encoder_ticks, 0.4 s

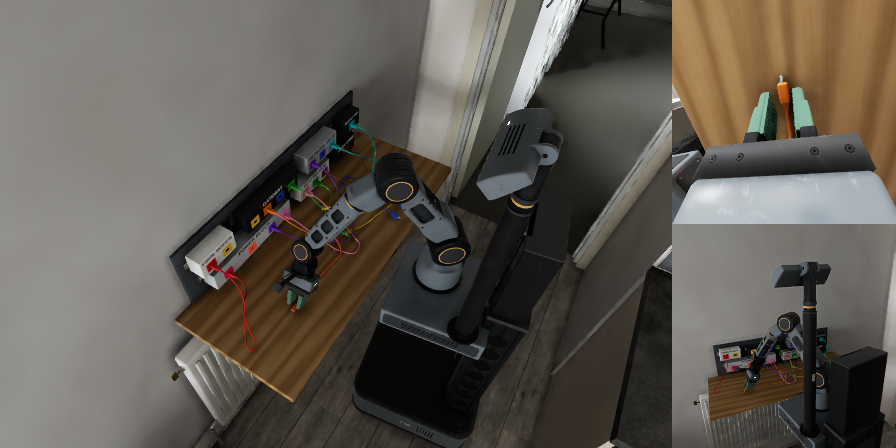R joints -29 27 117 46 29 -94, 422 271 931, 4 42 -91, 99 -12 -1, 23. Torso joints 528. Base. Camera 34 859 2099, 26 -59 -76, -92 -40 0
1723,2361,3376,2566,2378,981,23,528,0,0,2048

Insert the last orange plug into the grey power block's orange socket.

1723,2380,3376,2594,2361,953,23,528,0,0,2048
